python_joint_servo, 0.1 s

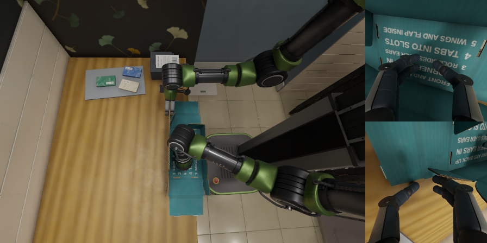R joints 0 4 86 -15 -89 -85, 494 -192 894, 7 42 -91, 5 91 42, 26, tips 0 -22 145, 12 21 147, -12 21 147. L joints -29 9 78 -21 -105 -66, 436 26 885, -12 -22 -97, -1 97 -22, 26, tips 0 22 145, 12 -21 147, -12 -21 147. Torso joints 792. Base. Camera 505 143 1675, -8 -33 -94, -100 6 7
right.servo_j([-0.002, 0.065, 1.509, -0.266, -1.557, -1.491])
right.gripper.move(0.026)
right.move_thumb(0.000, -0.022, 0.145)
right.move_index(0.012, 0.021, 0.147)
right.move_middle(-0.012, 0.021, 0.147)
left.servo_j([-0.507, 0.164, 1.358, -0.372, -1.835, -1.151])
left.gripper.move(0.026)
left.move_thumb(0.000, 0.022, 0.145)
left.move_index(0.012, -0.021, 0.147)
left.move_middle(-0.012, -0.021, 0.147)
torso.move(0.792)
base.move(0.000, 0.000, 0.000)

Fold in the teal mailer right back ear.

right.servo_j([-0.048, -0.056, 1.642, -0.288, -1.537, -1.438])
right.move_thumb(0.000, -0.023, 0.146)
left.servo_j([-0.497, 0.162, 1.324, -0.354, -1.794, -1.153])
left.gripper.move(0.046)
left.move_thumb(0.000, 0.042, 0.149)
torso.move(0.791)
